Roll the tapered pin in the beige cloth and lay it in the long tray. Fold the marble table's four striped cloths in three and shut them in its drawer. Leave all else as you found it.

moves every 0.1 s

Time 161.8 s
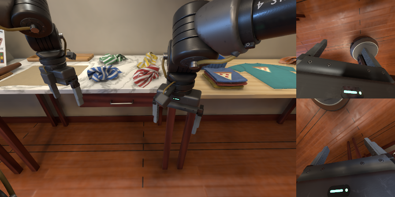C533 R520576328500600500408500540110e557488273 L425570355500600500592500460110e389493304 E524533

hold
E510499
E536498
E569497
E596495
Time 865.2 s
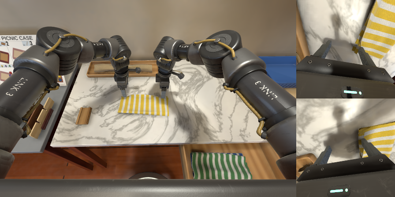C554 R521656378500600500498500400095e551558331 L466656379500600500498500400086e437557332 E500554

R500498504500500500481 L501497504500500500490
R500499505 L500498505
R500500505500500500480 L500500505500500500494
R500501504 L500502504
R500503502 L500503503
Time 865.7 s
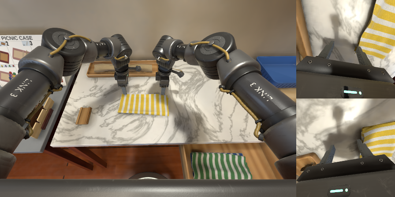C554 R521655380500600500498500400069e548559331 L466655381500600500498500400069e440558332 E500554

R500505501 L500504502
R500505500500500500496 L500505500500500500496
R500505500 L501506499
R500505500 L500505499
L500503500
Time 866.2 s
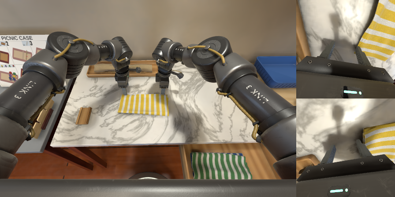C554 R521658381500600500498500400065e547562330 L466658381500600500498500400065e441560331 E500554

hold
hold
hold
R500496501 L500497500
R500493502 L500494499
R500491502 L500492498501499500500
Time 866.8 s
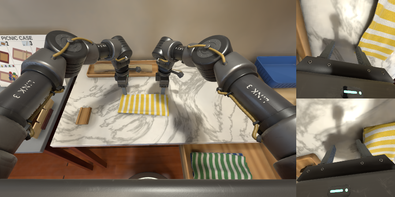C554 R521657381500600500498500400065e547561330 L466657381500600500498500400065e440559332 E500554

R500490501501499500500 L501491497
R501489500 L500491495
R501489499 L500490493
R500491496 L500491492
R500493493 L500493491
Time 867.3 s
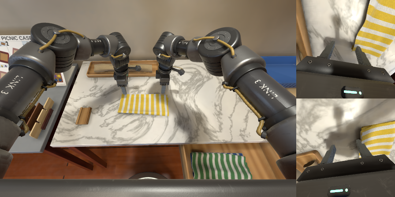C554 R521652381500600501498501400065e550557331 L467652378500600501499501400065e435554332 E500554

R500496488 L500495489
R500498484 L500497488
R500499483 L500499487
R501500483 L501499487
R500500484 L500499488
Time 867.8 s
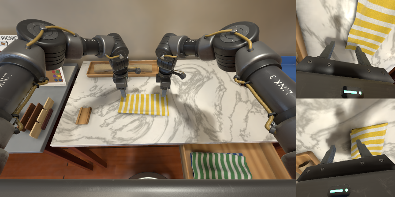C554 R521651373500600501498501400065e559553332 L467651372500600501499501400065e429552332 E500554

R500500487 L500499490
R500500492
L500500498
hold
hold
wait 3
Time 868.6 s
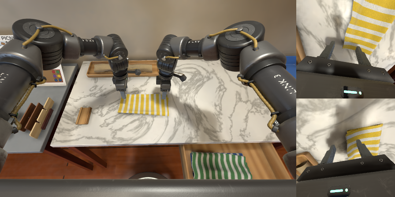C554 R521651369500600501498501400065e561553333 L467651370500600501499501400065e427552332 E500554

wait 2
R501504501 L499504501
R502509502499500500500 L499508502500501500500
R502512503 L499511503499501500500
R502512504 L500511504
R501509503500501500500 L500509504
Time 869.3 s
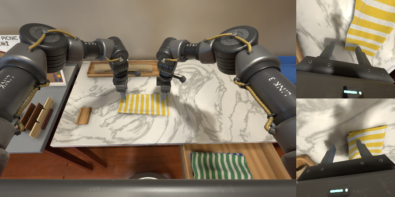C554 R522655371500600500499500400065e560556332 L466655371500600500498500400065e429555332 E500554

R501506503 L500507504
R500503503 L500504504
R500503503 L500503504
R500503504 L500503504
R500503504 L500503504
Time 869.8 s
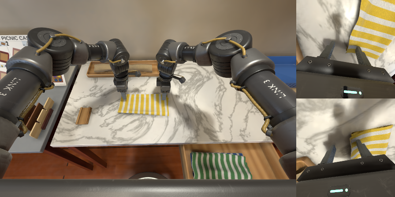C554 R522658372500600500498500400065e557559332 L466658373500600500498500400065e432557332 E500554

R500502504 L500502504
R500501504 L500502504
R500501504 L500502504
R500501504 L500501504
R500501504 L500501504
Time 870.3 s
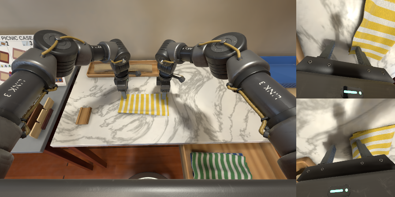C554 R522659374500600500498500400065e555560332 L466659375500600500498500400065e434559332 E500554

R500500504 L500501504
R500501504 L500501504
R500501504 L500500504
R500502504 L500501504
R500502503 L500501504
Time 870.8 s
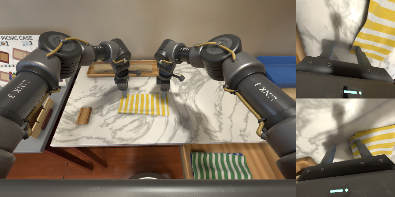C554 R522659377500600500498500400065e552561331 L466659378500600500498500400065e437560332 E500554

R500502503 L500501503
R500501503 L500500503
R500501503 L500500503
R500502503 L500500503
L500501502
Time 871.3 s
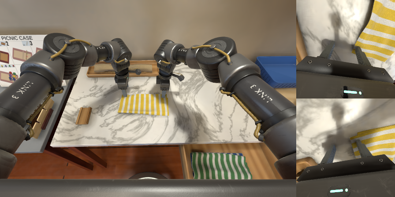C554 R522660379500600500498500400065e550563331 L466659379500600500498500400065e439561332 E500554

hold
hold
hold
R500494500 L500495500
R500490500 L500491499
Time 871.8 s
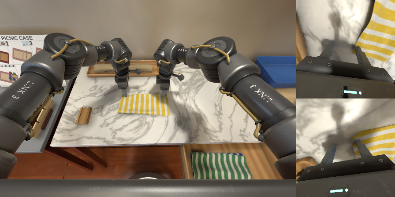C554 R522659379500600500498500400065e550563330 L466659379500600500498500400065e439561331 E500554

R500488499 L500489498
R500489495 L500490495
R501492490501500501500 L501493490501500500500
R500496484 L500496485
R500498479501500500500 L500497480501500500500
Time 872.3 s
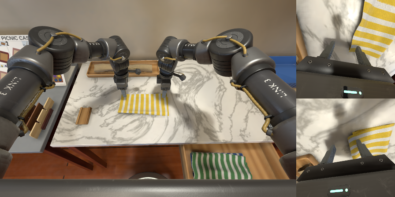C554 R522655374499600501498501400065e557558332 L466655375500600501498501400065e433556332 E500554

R500498476 L499498478501501500500
R500498475501500500500 L499499476501501500500
R499498475 L499499476
R500499475501501500500 L500499477501500500500
R501500475 L499500477
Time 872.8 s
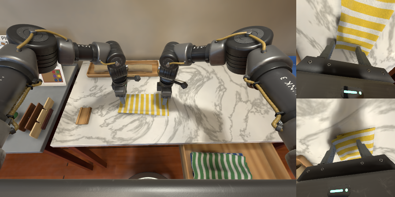C554 R522654361500600503497503400065e568556332 L466654362500600504497504400065e422555331 E500554

R500500475501500500500 L499500477501501500500
R499499476 L499499477
R500499476501500500500 L500499477
R500500478 L499500478501500500500
R500504483 L500504484
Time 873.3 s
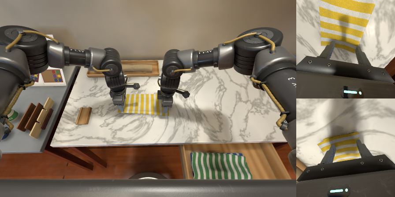C554 R522654349500600505497505400065e573556332 L466654351500600506496506400065e416555330 E500554

R500507491500501500500 L500507491
R500510496 L500510497
R500511499 L499511499
R500507500 L499507500
R500502500
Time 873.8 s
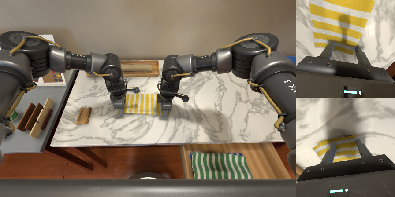C554 R522658347500600505496505400065e574560332 L465659349500600505496505400065e416558330 E500554

hold
hold
hold
R500501500 L501501500
R500502500 L500502500
R500504500 L500503500
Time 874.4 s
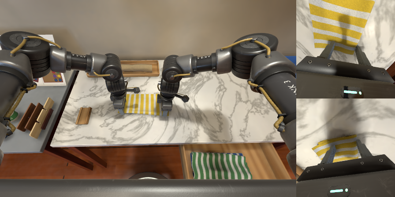C554 R522659347500600505496505400065e574560332 L466659349500600505496505400065e416558330 E500554

R500504500 L500504500
R500504500 L500504500
R500503500 L500503500
R500503500 L500502500
R500502500
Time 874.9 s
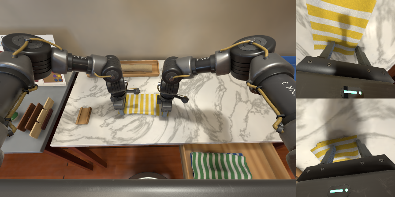C554 R522661347500600505496505400065e573561332 L466661349500600505496505400065e416559330 E500554

R500502500 L500502500
hold
hold
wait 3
R500502501500500500496 L500501501500500500496
L500501502
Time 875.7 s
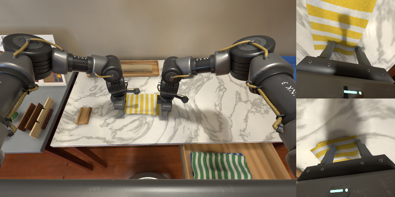C554 R522661347500600505496505400065e573562332 L466661350499600505496505400066e416560330 E500554

R500502502 L500502503
R500502503501500500505 L500502503
R500502504501500500505 L500501503500500500496
R501502504500500500505 L500501503
R501502504500500500505 L500502503501500500496
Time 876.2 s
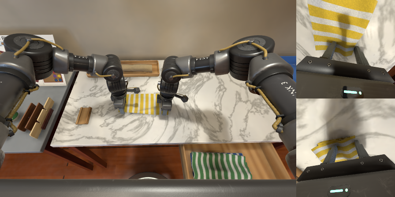C554 R522661349500600505496505400055e573562332 L466661351499600505496505400058e417560330 E500554

R500501503501500500505 L501502503
R500501503501500500505 L501501503500500500496
R500502504500500500505 L500502503
R501502504500500500505 L500501503500500499496
R500502503500500500505 L500501503
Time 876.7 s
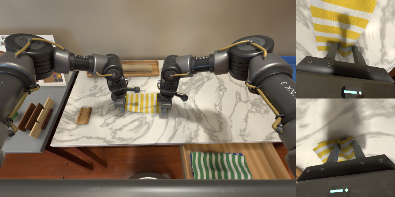C554 R522661350500600505496505400042e572562332 L466661352500600505496505400046e417560330 E500554

R500501503501500500505 L500502503500500500496
R500502503501500500505 L500502503
R501502504500500500505 L500501503500500500496
R501502503500500500505 L500501504
R501502504500500500505 L500502504500500500496
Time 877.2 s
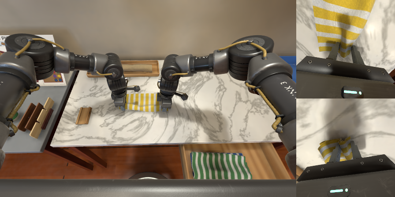C554 R522661351500600505496505400031e572562332 L466661354500600505497505400038e418560330 E500554

R501502503500500500505 L500501503
R501501503500500500505 L500501502500501500496
R500502503 L500502503
R500502503500500500496 L500502503500500500496
R500502503 L500501503
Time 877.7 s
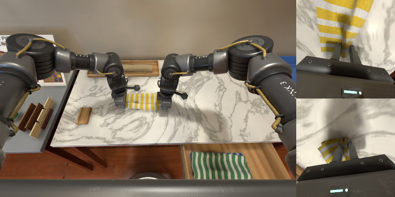C554 R522661353500600505496505400019e572562332 L466661355500600505496505400026e418560331 E500554

R501502504500500500496 L500502503500500500496
L500502503
R501502503500500500496 L500501503500500500496
R501502505 L500502505
R501502506500500500496 L500502506500500500496
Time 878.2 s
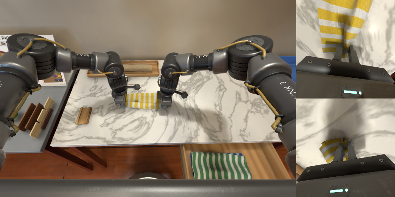C554 R522661354499600505496505400014e572561332 L466661356500600505496505400019e419560331 E500554

hold
R500502502500500500496 L500501502500500500496
hold
L499502501500500500496
hold
L499502500500500500496
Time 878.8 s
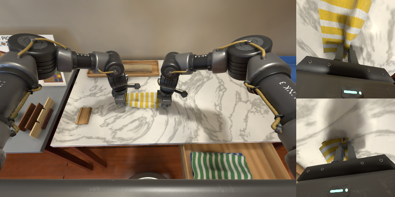C554 R522661355499600505496505400013e571561332 L466661358500600506496506400014e419560331 E500554

hold
L500502500500500501505
hold
R501502501 L499502500499500500500
hold
hold
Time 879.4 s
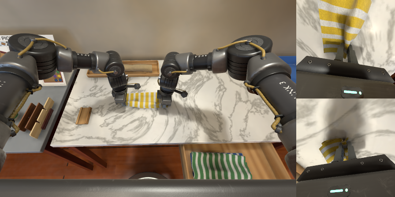C554 R522661355499600505496505400013e571561332 L466661358500600505496505400012e419560331 E500554

L500502501500500500505
hold
hold
L499502500
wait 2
L499502500500500500505
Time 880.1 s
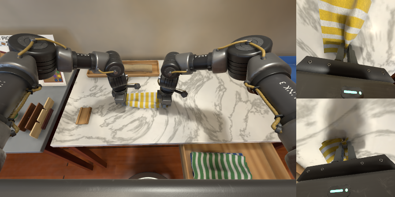C554 R522661355499600505496505400013e571561332 L466661358500600506496506400011e419560331 E500554

hold
R501500501 L499501501
R501498502 L499498502499499501500
R501495504500499499500 L499495503
R501494504499499499497 L500493503499500500505
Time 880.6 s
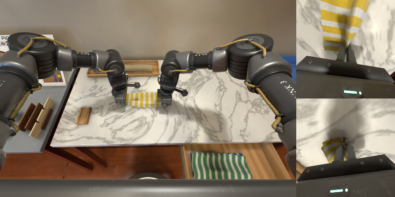C554 R522659356500600505497505400012e571561332 L466659358500600505496505400006e419559330 E500554

R500493503499500499497 L500492503499500500500
R500493503500500499497 L500492503499499500505
R500491504500500500500 L500491504
R500488505499500500497 L500489504499500500500
R501486506 L500486505
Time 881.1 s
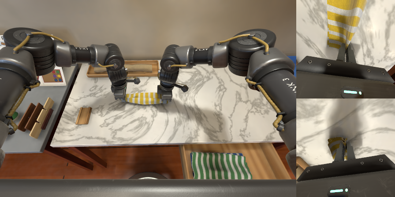C554 R522654358501600503497503400010e570557332 L466654360500600503497503400006e420556331 E500554

R500483506498500500500 L500483506498500500500
R500481506 L500481506
R500481506499499500500 L500481505498500500500
R500481505499499500500 L500480504
R500478504 L500479504499499500500
